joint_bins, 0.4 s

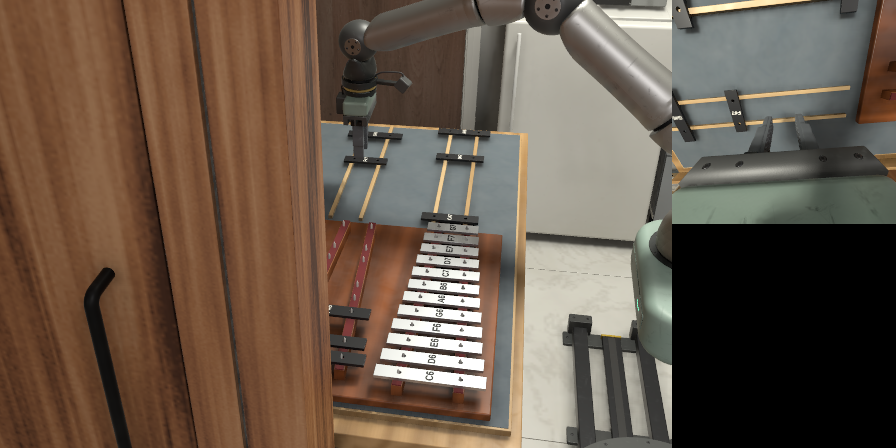R joints 23 49 16 65 -13 68 -9, 672 -164 964, 0 0 -100, -3 100 0, 32. Torso joints 514. Base. Camera 354 1282 1714, 21 -82 -53, -97 -23 -3

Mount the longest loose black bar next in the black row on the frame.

144 153 124 79 128 151 99 73 128 128 128 128
